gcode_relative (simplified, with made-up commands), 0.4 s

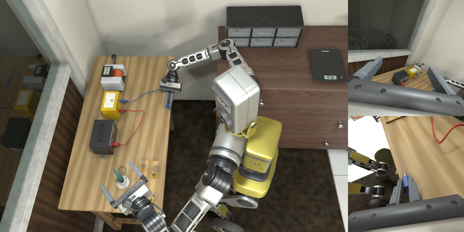R 449 -183 18, -9 75 -66, 99 13 0, 13. L 359 377 453, 88 -48 -7, -47 -88 10, 110. Base. Camera -36 609 1503, 25 -43 -87, -92 -37 -8

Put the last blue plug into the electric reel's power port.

T1 G91 G1 X7.7 Y-1.3 Z14.6 A0.0 B0.0 C-3.6 S0.0
